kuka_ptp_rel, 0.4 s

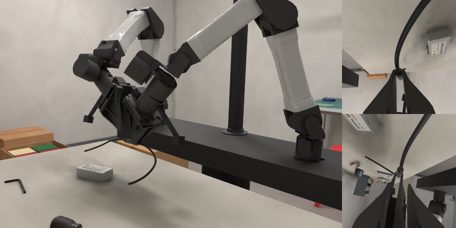R joints 17 8 119 32 38 -73, 366 -92 920, -1 82 -58, -98 -11 -14, 28. L joints 40 19 109 16 61 -35, 363 -31 893, 8 -70 -71, 99 11 0, 11. Camera 844 609 1100, -68 -72 -16, -73 69 1

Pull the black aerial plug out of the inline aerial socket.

R: PTP_REL {A1 0.31, A2 0.65, A3 0.66, A4 -1.55, A5 -0.22, A6 0.10}
R: GRIP(27.9)
L: GRIP(0.7)
